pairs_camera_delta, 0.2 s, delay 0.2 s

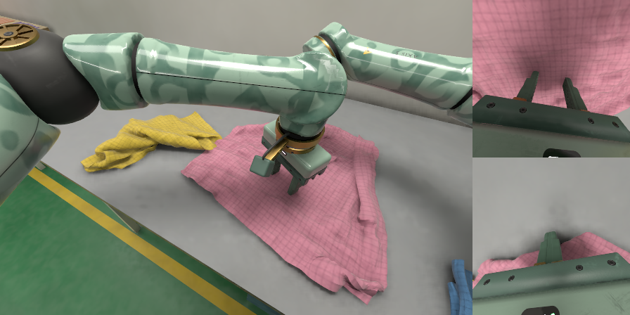R 153 -114 541, -6 35 94, 100 -5 8, 0. L 99 44 401, 4 61 79, -53 -66 53, 47. Base. Head 0 48. Camera 488, 0 -67 -74

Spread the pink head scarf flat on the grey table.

R: position x=+0 y=+0 z=+0 grip=+1 | L: position x=-1 y=+3 z=+3 | base forward=+0 left=+0 turn_left=+0.0
